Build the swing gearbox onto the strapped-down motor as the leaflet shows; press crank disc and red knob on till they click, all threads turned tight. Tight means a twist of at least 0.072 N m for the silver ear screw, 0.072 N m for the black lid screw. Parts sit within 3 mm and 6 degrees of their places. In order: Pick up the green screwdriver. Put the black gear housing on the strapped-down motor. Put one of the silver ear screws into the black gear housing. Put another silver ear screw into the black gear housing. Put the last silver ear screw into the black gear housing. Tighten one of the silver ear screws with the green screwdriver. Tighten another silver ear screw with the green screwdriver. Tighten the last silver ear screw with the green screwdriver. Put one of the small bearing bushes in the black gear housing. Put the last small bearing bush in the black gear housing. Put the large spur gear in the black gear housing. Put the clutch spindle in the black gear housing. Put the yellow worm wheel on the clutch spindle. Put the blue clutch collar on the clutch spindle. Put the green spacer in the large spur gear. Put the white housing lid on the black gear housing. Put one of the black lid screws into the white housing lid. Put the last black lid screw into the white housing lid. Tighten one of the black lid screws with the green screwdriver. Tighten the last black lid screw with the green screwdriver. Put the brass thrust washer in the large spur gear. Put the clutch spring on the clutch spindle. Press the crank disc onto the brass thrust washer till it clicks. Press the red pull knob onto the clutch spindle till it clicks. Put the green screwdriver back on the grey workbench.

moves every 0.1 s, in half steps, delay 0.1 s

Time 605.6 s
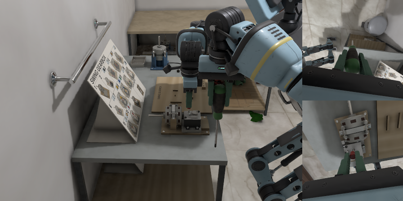C531 R532656495500600500509500600015e553609570 L543609424500600500402500519031e594588376

hold
R501502502
R501506502
R500508503
R500506503
R501506502
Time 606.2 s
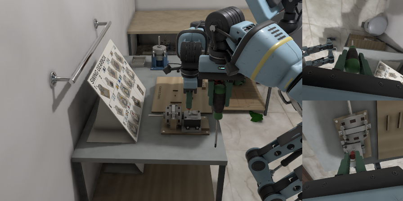C531 R532657496500600500509500600015e553610570 L543609424500600500402500519031e594588376

R501508502
R500510500
R500510500
R500508500
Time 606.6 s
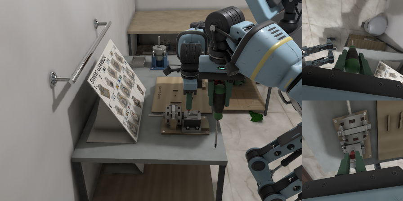C531 R533658496500600500509500600015e553611571 L543609424500600500402500519031e594588376

R500508500
R500510500
R500510500
hold
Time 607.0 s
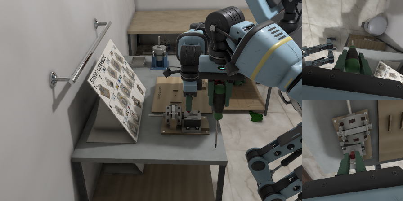C531 R533660496500600500509500600015e553612571 L543609424500600500402500519031e594588376

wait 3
R500508500
R500510500
R500512500
R500516500
R500518500
R500520500
